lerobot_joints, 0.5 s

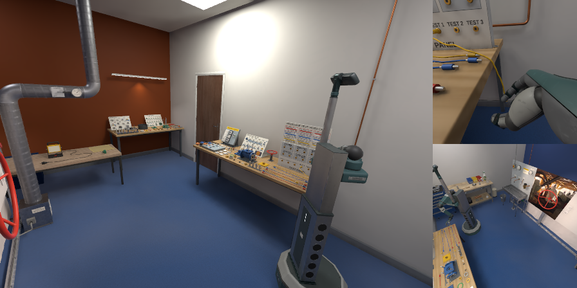R joints -74 102 94 -71 58, 150 444 742, -36 59 -72, 85 52 0, 17, tips 15 25 125, 15 70 126, 7 43 74. Torso joints 856. Base. Camera -861 -1255 1711, -3 96 -28, 100 5 5
{"j1.pos": -73.9, "j2.pos": 101.9, "j3.pos": 94.0, "j4.pos": -71.0, "j5.pos": 57.9, "grip.pos": 17, "thumb_x.pos": 14.9, "thumb_y.pos": 25.1, "thumb_z.pos": 124.5, "index_x.pos": 14.8, "index_y.pos": 70.1, "index_z.pos": 125.7, "middle_x.pos": 6.5, "middle_y.pos": 43.5, "middle_z.pos": 74.4, "t1.pos": 856.2, "forward.pos": 0.0, "left.pos": 0.0, "turn_left.pos": 0.0}

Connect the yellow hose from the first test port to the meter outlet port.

{"j1.pos": -74.0, "j2.pos": 102.3, "j3.pos": 93.6, "j4.pos": -70.9, "j5.pos": 57.9, "grip.pos": 18, "thumb_x.pos": 14.9, "thumb_y.pos": 25.1, "thumb_z.pos": 124.5, "index_x.pos": 14.6, "index_y.pos": 70.0, "index_z.pos": 125.7, "middle_x.pos": 6.5, "middle_y.pos": 43.5, "middle_z.pos": 74.5, "t1.pos": 837.8, "forward.pos": 0.0, "left.pos": 0.0, "turn_left.pos": 0.0}
